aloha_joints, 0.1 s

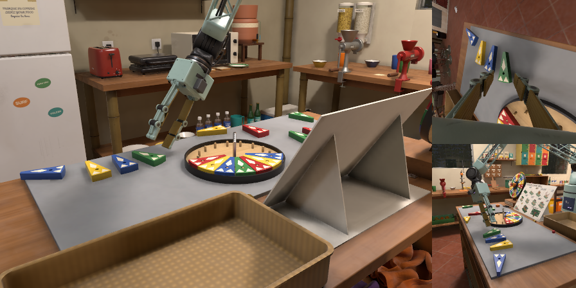R joints 5 65 74 43 61 -47, 942 124 84, -10 61 -78, 20 -76 -62, 62. Torso joints 249. Base. Camera 6 592 431, 76 -55 -34, -59 -81 -1
[0.087, 1.130, 1.294, 0.759, 1.060, -0.821, 0.35, 0.249, 0.000, 0.000, 0.000]

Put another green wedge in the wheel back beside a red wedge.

[0.002, 1.076, 1.327, 0.561, 0.909, -0.673, 0.35, 0.249, 0.000, 0.000, 0.000]
